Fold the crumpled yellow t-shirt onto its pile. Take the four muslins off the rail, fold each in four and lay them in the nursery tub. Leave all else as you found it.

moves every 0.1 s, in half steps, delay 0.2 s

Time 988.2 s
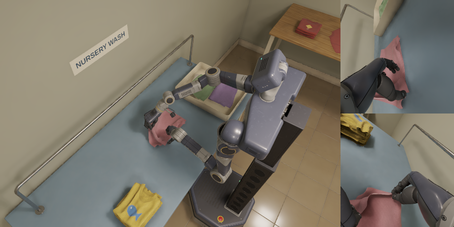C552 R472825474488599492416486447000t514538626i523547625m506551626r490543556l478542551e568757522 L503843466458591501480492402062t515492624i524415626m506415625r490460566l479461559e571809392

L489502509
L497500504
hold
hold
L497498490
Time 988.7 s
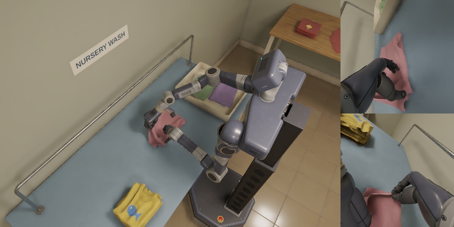C552 R472825474488599492416486447000t514538626i523547625m506551626r490543556l478542551e568757522 L499845468458591501480492402062t515492624i524415626m506415625r490460566l479461559e568809393

L491498481
L487498476
L485498476
L487500478
L487500478
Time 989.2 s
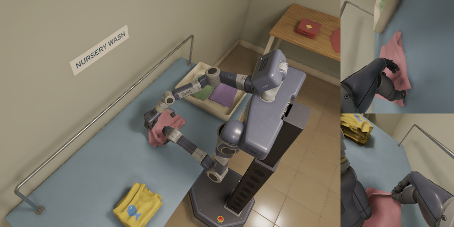C552 R472825473488599492416486447000t514538626i523547625m506551626r490543556l478542551e568757522 L497844464458591501480492402062t515492624i524415626m506415625r490460566l479461559e568809393

L489498478
L489498478
L487498478
L487498478
L489498478
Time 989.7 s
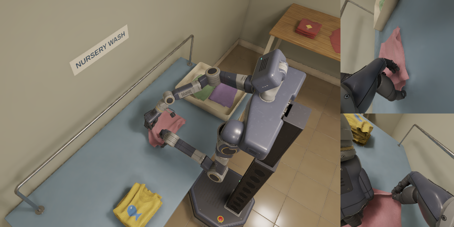C552 R472825473488599492416486447000t514538626i523547625m506551626r490543556l478542551e568757522 L493844458458591501480492402062t515492624i524415626m506415625r490460566l479461559e569809393

L489498476
L489496476
L491494477
L491494477
L491496479
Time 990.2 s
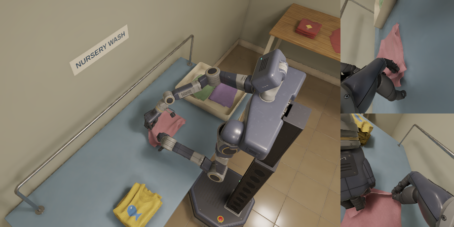C552 R472825473488599492416486447000t514538626i523547625m506551626r490543556l478542551e568757522 L489844452458591501480492402062t515492624i524415626m506415625r490460566l479461559e568809393

L496498487
hold
hold
hold
hold
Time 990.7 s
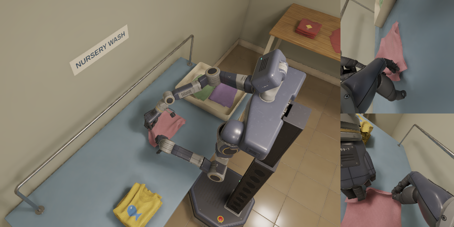C552 R472825473488599492416486447000t514538626i523547625m506551626r490543556l478542551e568757522 L487843448458591501480492402062t515492624i524415626m506415625r490460566l479461559e568809393

hold
hold
L502498498
L497500492
L492502483
L491504479
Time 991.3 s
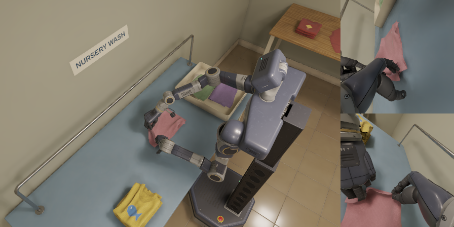C552 R472825473488599492416486447000t514538626i523547625m506551626r490543556l478542551e568757522 L487844448458591501480492402062t515492624i524415626m506415625r490460566l479461559e568809393

L491504477
L491502479
L491500479
L491500479
L491500479
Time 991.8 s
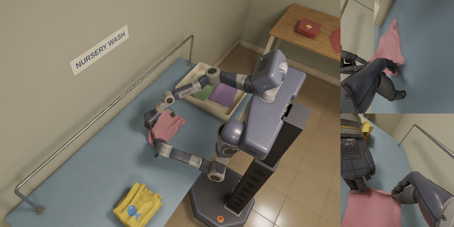C552 R472825473488599492416486447000t514538626i523547625m506551626r490543556l478542551e568757522 L484845442458591501480492402062t515492624i524415626m506415625r490460566l479461559e567809393

L491498479
L491498479
L491498481
L491498481
L491498479
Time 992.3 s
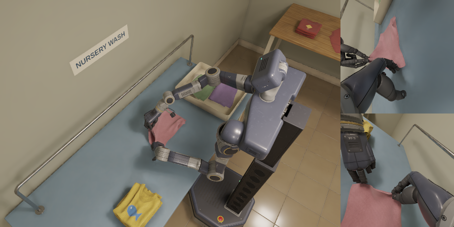C552 R472825473488599492416486447000t514538626i523547625m506551626r490543556l478542551e568757522 L481845436458591501480492402062t515492624i524415626m506415625r490460566l479461559e566809393

L491498479
L491496479
L493496481
L495498489
L501498496
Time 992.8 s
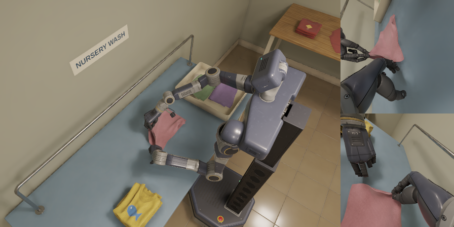C552 R472825473488599492416486447000t514538626i523547625m506551626r490543556l478542551e568757522 L478844430458591501480492402062t515492624i524415626m506415625r490460566l479461559e564809393

hold
hold
R504494501505498493500 L498488500501496490500
R504490501510498485500 L492478499505492480500
R502488500512498484500 L488476498505490478500
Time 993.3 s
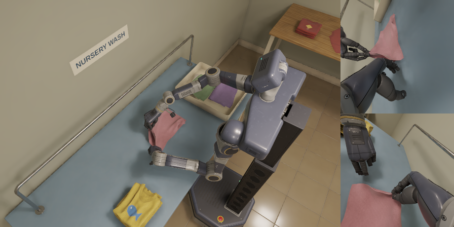C552 R473824474491599494416489446000t514538626i523547625m506551626r490543556l478542551e567756522 L477843430461592501481493402062t515492624i524415626m506415625r490460566l479461559e562809393

R502490500512496484500 L490478501505488478500
R504490503512496484500 L492478501507488479500
R506488503512498484500 L494480501507490479500
R504488503510498483500 L494482503505490478500
R504490501508498485500 L494484503505488480500
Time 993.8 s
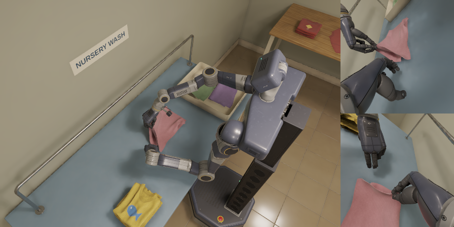C552 R473822474507600505418509444000t514538626i523548625m506552626r490543556l478542551e561750514 L475838430481598504491502400062t515492624i524415626m506415625r490460566l479461559e551807392

R506492501508500489500 L495484503505486480500
R506490503507500491500 L495486503505486480500
R506490503507500491500 L495486505506486483500
R506492501507500491500 L497486506506486483500
R506492501507500491500 L497486506505484480500
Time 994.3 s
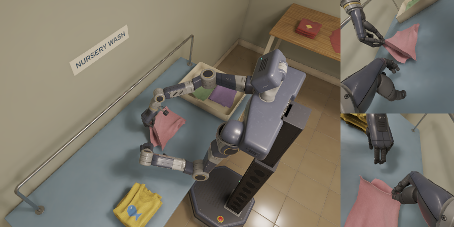C552 R474820475518598512420522445000t514538626i523548625m506552626r490543556l478542551e557747506 L473834431500600507505507400062t515492624i524415626m506415625r490460566l479461559e544805392

R506490501507500491500 L497488506505484480500
R506490503507500491500 L497490508504486482500
R506492503507500491500 L499492508505486480500
R506492501507500491500 L499492508505486480500
R506492499507500493500 L499492508504486482500
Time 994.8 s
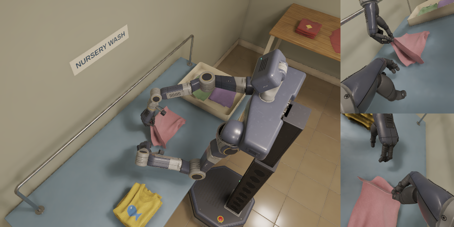C552 R475818476527594519422533446000t514538626i523548625m506552626r490543556l478542551e555746497 L472832433517598513521509403062t515492624i524415626m506415625r490460566l479461559e539803393

R506494499503500494500 L501494506503492490500
R508498501500500498500
hold
R506498503
hold
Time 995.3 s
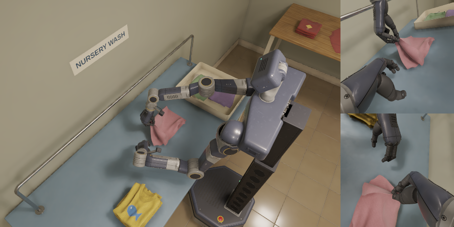C552 R475817476531593521424538447000t514538626i523548625m506552626r490543556l478542551e554746490 L472831434524596517527510404062t515492624i524415626m506415625r490460566l479461559e538803393

hold
hold
hold
R508498501
R510498501
